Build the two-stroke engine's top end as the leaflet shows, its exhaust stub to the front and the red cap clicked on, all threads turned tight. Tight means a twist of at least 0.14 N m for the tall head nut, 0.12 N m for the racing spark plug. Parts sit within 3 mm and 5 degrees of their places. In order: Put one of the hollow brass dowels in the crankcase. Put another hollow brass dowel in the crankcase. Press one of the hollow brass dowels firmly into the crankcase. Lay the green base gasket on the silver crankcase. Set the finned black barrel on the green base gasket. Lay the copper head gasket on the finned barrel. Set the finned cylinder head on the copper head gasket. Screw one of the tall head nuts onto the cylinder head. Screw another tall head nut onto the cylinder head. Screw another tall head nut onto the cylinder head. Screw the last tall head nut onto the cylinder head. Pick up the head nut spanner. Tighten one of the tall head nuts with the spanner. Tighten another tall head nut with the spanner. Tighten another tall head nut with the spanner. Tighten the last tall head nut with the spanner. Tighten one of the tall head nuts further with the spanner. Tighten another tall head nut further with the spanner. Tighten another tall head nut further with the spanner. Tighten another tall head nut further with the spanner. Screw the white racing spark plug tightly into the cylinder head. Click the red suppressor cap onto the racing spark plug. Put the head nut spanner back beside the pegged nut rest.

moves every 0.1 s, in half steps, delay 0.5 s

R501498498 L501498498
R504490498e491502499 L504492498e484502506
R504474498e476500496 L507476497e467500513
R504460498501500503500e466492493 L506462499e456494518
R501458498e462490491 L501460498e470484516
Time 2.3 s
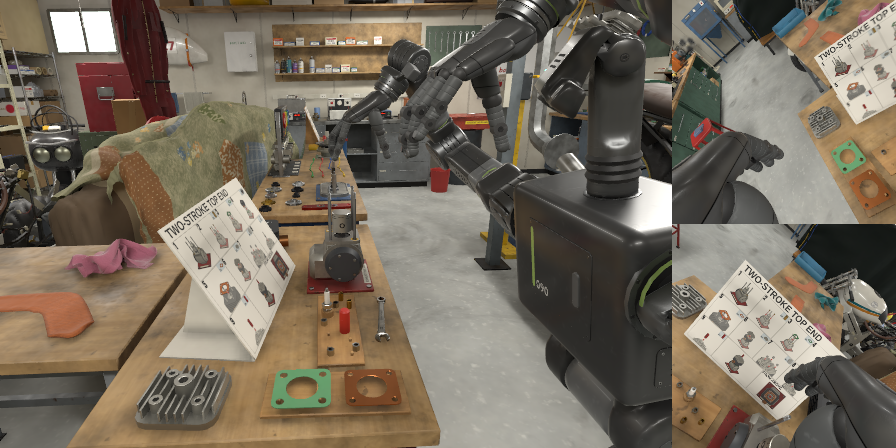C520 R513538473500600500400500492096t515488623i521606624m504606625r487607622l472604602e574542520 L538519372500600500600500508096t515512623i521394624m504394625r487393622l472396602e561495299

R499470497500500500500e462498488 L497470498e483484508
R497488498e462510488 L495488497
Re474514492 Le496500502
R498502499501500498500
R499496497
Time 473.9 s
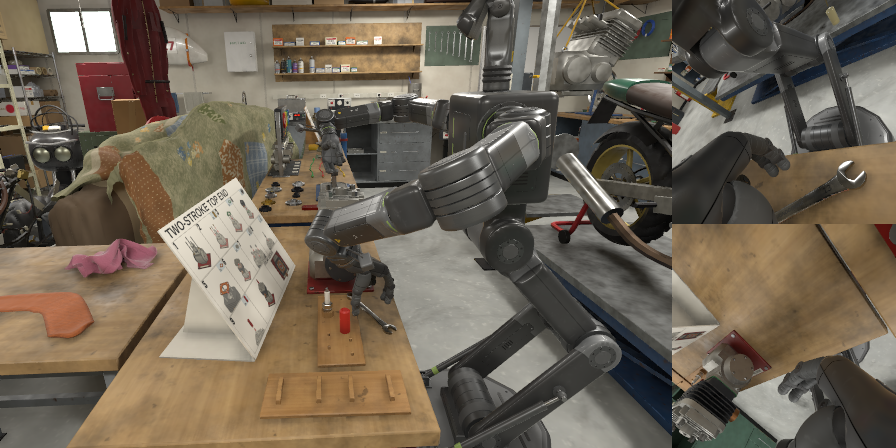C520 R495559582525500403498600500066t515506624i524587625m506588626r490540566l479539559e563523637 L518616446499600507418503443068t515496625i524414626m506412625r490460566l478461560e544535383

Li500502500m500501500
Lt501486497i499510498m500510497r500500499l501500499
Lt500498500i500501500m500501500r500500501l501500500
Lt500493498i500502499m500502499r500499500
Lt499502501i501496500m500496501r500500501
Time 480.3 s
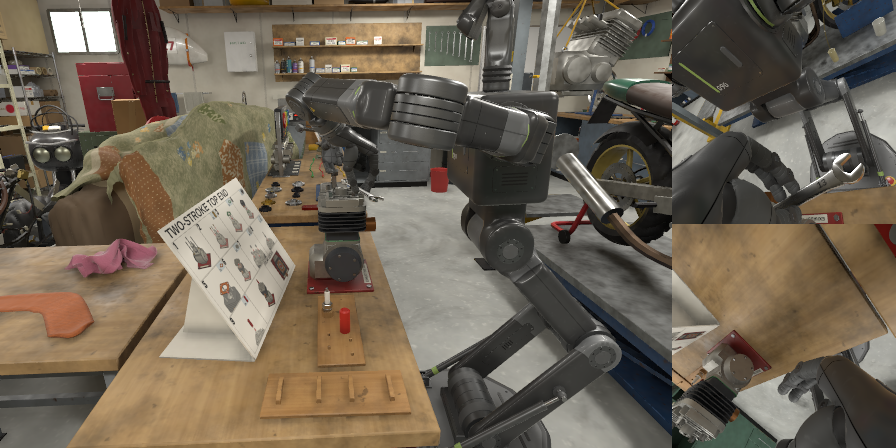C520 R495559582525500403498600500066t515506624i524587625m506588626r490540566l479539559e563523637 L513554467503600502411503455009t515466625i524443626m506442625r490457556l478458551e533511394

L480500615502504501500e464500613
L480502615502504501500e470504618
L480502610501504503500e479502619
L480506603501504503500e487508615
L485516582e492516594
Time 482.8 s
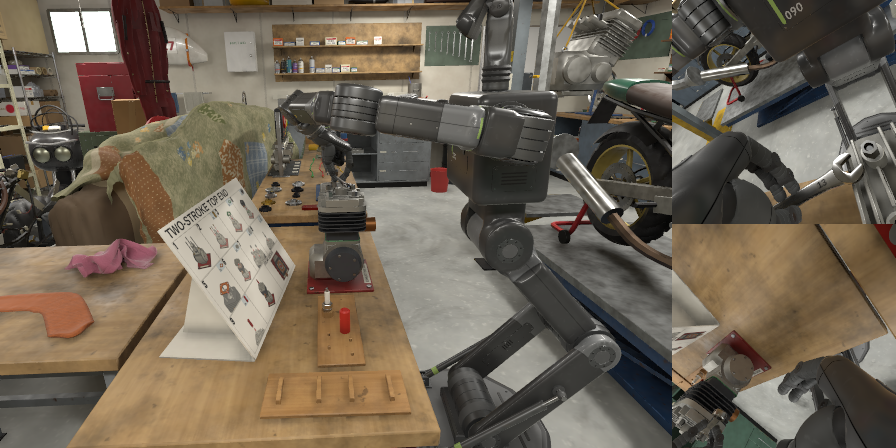C520 R495560582525500403498600500066t515506624i524587625m506588626r490540566l479539559e563523637 L501563529503600501407503463009t515466625i524443626m506442625r490457556l478458551e511513455

L509498484
L511498484
L511498484t501493498i499503499m500502500
L509498487t499505503i501498502m501497503r500503510l501503509
L507498490t499502502i501501501m501500502
L503498495t500500501m501502501
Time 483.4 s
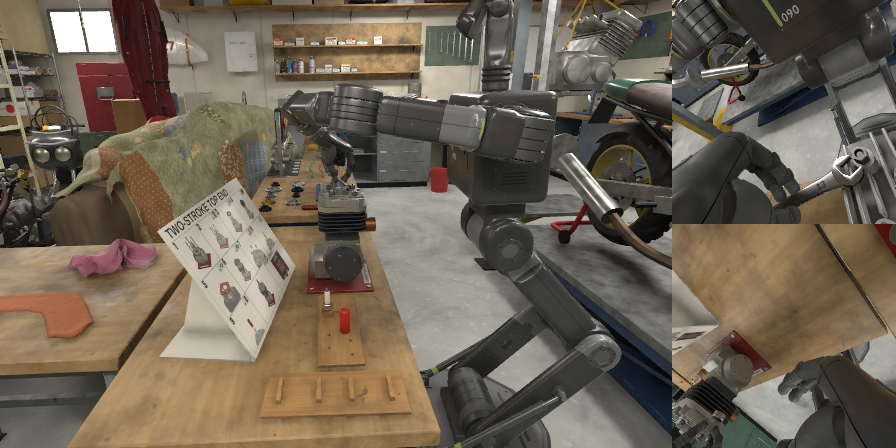C520 R495560582525500403498600500066t515506624i524587625m506588626r490540566l479539559e563523637 L502563526503600502408503462008t514466625i524444626m506442625r490457556l478458551e510513451

Lt500499500m500501500
Lt501493498i499504499m500502499r500500499l500499499
Lt502487496i498506498m499505498r500500497l501500497
Lt502487495i498506497m499505497l501500497
Lt501497499i499502499m500501500r500500497l501499497
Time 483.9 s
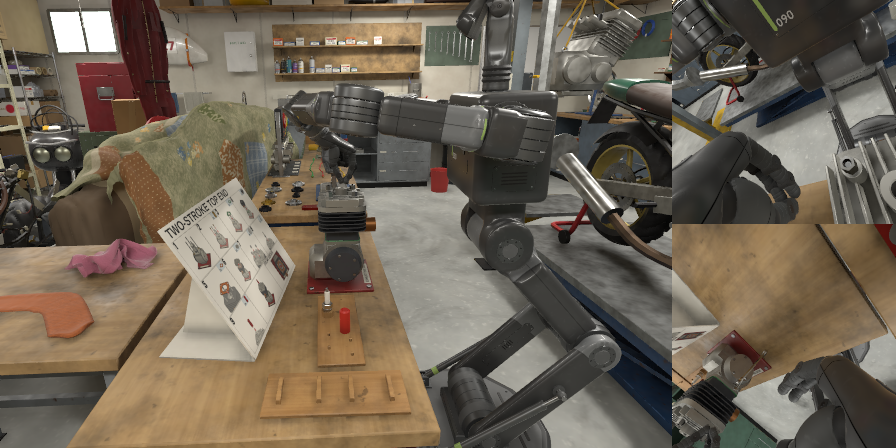C520 R495559582525500403498600500066t515506624i524587625m506588626r490540566l479539559e563523637 L503563523503600501408503462000t515460624i524447626m506446625r490460564l479461558e511513447

Lr500500497l500500497
Ll500499498
Lt500498500i500501500
Lt500509502i502488503m499505495
Lt500524504i500471504m498513477r500500501l500500501
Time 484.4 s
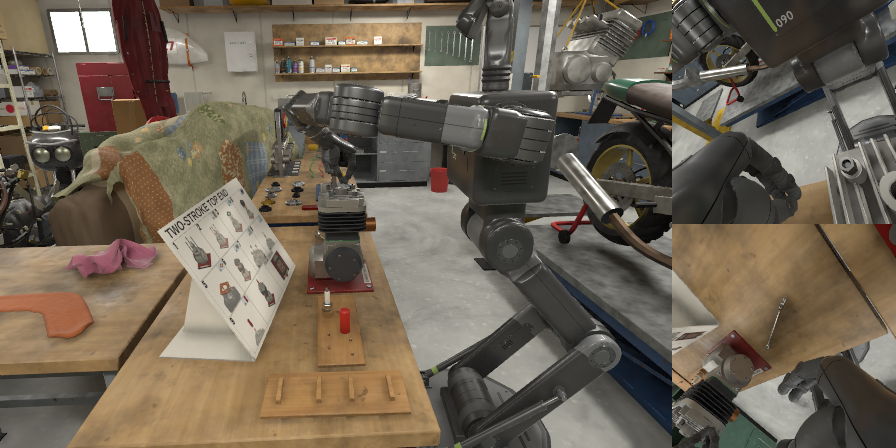C520 R495560582525500403498600500066t515506624i524587625m506588626r490540566l479539559e563523637 L503563523503600501408503462000t515456624i523449625m506448624r490460563l479461557e511513447

Lt498538502i494456500m499511461r500500502l500500502
Lt501542498i492462496m500502459l500501504
Lt501530496i494477495m501496475r500500502l500501504
Lt501518496i496489496m501497490r500500502
Lm501499497r500500502
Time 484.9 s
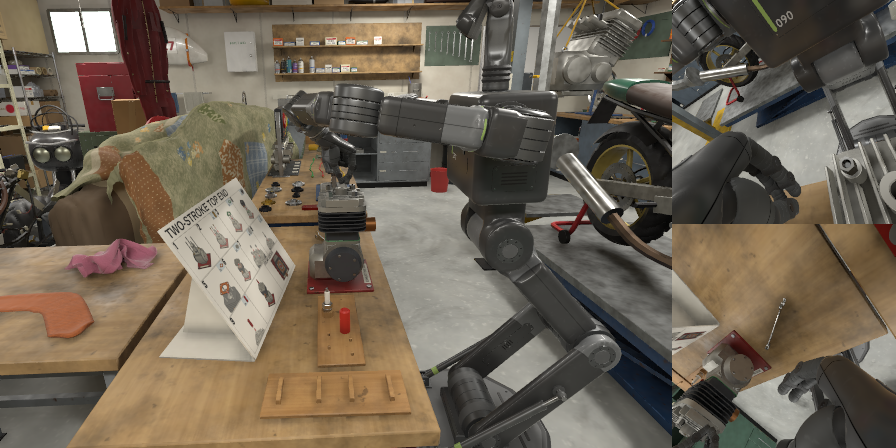C520 R495560582525500403498600500066t515506624i524587625m506588626r490540566l479539559e563523637 L503563523503600501408503462001t515462625i525441627m506451621r490460560l479460554e510513447

Lr500500502
hold
L505488493505500503500t500494501i499505500
L507470486513500506500t500489501i499510500
L509460477524498511500t500487501i500509500
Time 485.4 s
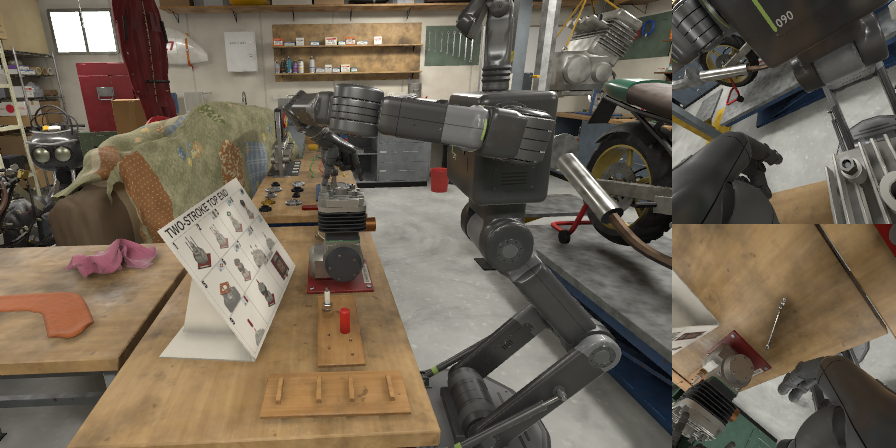C520 R495559582525500403498600500066t515506624i524587625m506588626r490540566l479539559e563523637 L503563523503600501408503462068t515510624i516399625m506457575r490460564l478461559e510513447

L511462469530496513500t500488500
L514476466535494517500t500488500i500507499
L517488465534494518500t500488500i500509500e520506407
L517500465534494521500t500488500i500510500
L517504465534494521500t500489500i500511500
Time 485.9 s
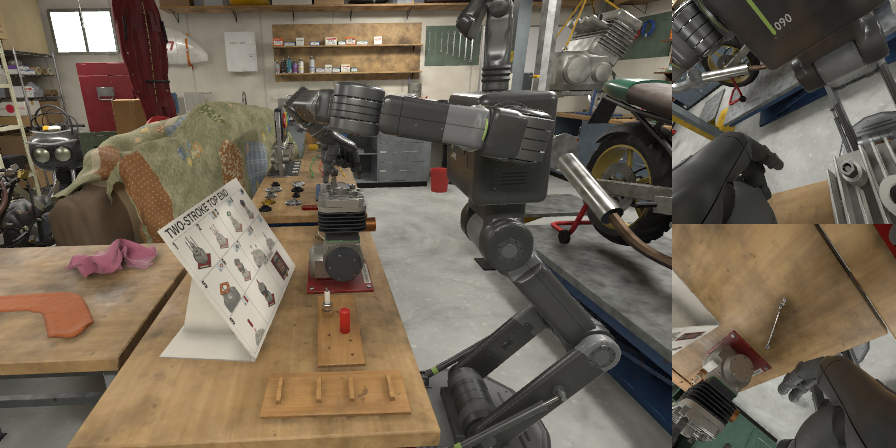C520 R495560582525500403498600500066t515506624i524587625m506588626r490540566l479539559e563523637 L504560522500600506407503462056t515503624i515408627m506457574r490460565l478461559e511512445

L516506462534494521500t500491500i500512500
L516506462533496523500t500491500i500512500
L517504465531496521500t500492500i500507500
L517506465531496521500t500497500i500505500e547534421
L515506467531496521500e550530427
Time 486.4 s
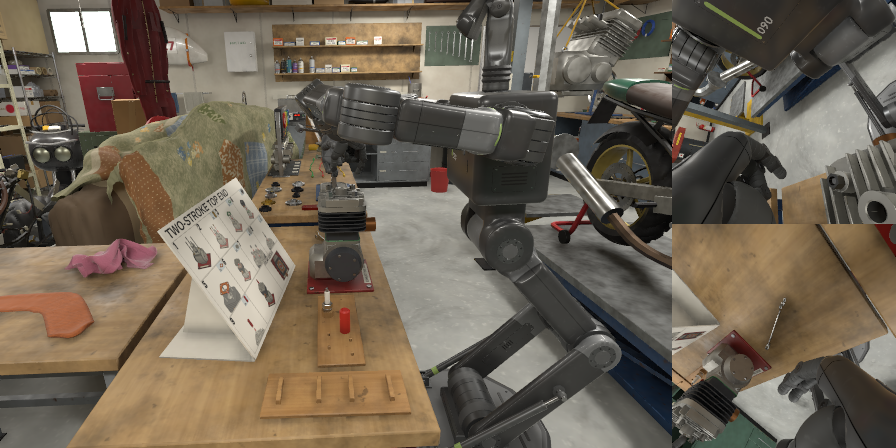C520 R495560582525500403498600500066t515506624i524587625m506588626r490540566l479539559e563523637 L506556515485593532409500458031t515485624i515420626m506457574r490460565l478461559e515513423

L515506467529496522500t501494499i501509498
L513504475521498515500t500498500i500501500
L507502486512500508500t500499500
Li499496500
hold
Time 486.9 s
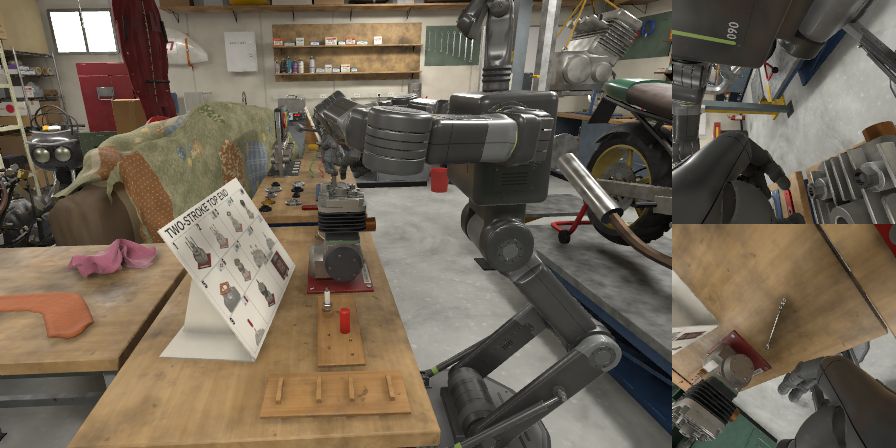C520 R495559582525500403498600500066t515506624i524587625m506588626r490540566l479539559e563523637 L509557508467577554411495454014t515474625i515434626m506457574r490460565l478461559e524521402

hold
hold
hold
hold
hold
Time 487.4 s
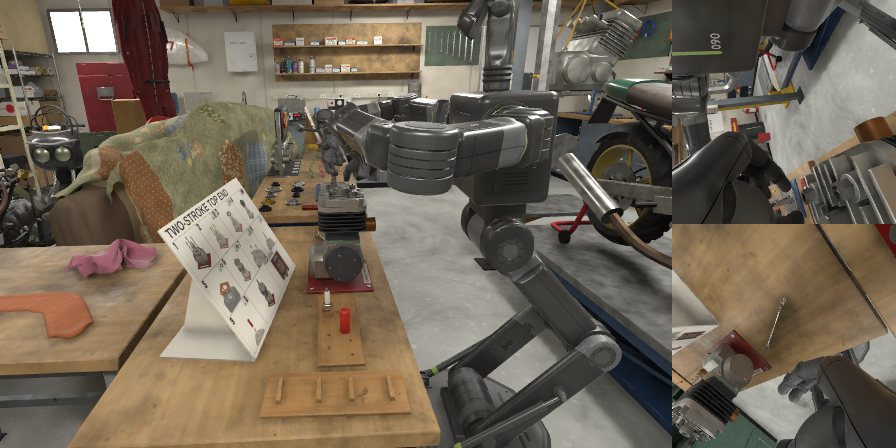C520 R496559582525500403498600500066t515506624i524587625m506588626r490540566l479539559e563523637 L510558505460567563412493452011t515472624i515436625m506457574r490460565l478461559e532526393

hold
hold
L501510498
L501522498
L502526497
L502520497
L502512497
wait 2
Lt500497500i500502500
